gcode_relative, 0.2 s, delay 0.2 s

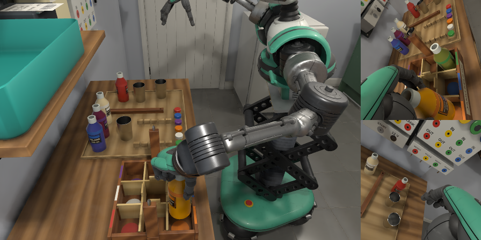R 484 -3 371, 0 0 -100, 100 0 0, 96, tips 15 -12 123, 21 106 124, 4 106 125, -13 107 122, -28 104 102. L 365 660 194, 1 1 -100, -64 77 0, 45, tips 15 -17 124, 24 -77 125, 6 -77 125, -10 -42 56, -22 -42 51. Base. Camera 299 1026 641, 14 -80 -58, -99 -17 0

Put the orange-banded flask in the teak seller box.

T2 G91 G1 X0.3 Y0.4 Z-14.4 A0.0 B0.0 C0.0 S30.7
